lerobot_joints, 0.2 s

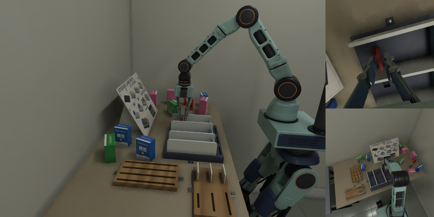R joints 18 31 7 106 -5 43 -99, 495 -104 80, 0 1 -100, -100 0 0, 20. Torso joints 392. Base. Camera 477 1084 570, 10 -93 -35, -99 -11 2
{"j1.pos": 18.3, "j2.pos": 30.8, "j3.pos": 6.9, "j4.pos": 106.5, "j5.pos": -4.6, "j6.pos": 42.9, "j7.pos": -99.0, "grip.pos": 14, "t1.pos": 391.8, "forward.pos": 0.0, "left.pos": 0.0, "turn_left.pos": 0.0}

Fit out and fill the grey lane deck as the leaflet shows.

{"j1.pos": 18.4, "j2.pos": 30.4, "j3.pos": 7.0, "j4.pos": 106.4, "j5.pos": -4.6, "j6.pos": 43.3, "j7.pos": -99.1, "grip.pos": 14, "t1.pos": 391.9, "forward.pos": 0.0, "left.pos": -0.3, "turn_left.pos": 0.0}
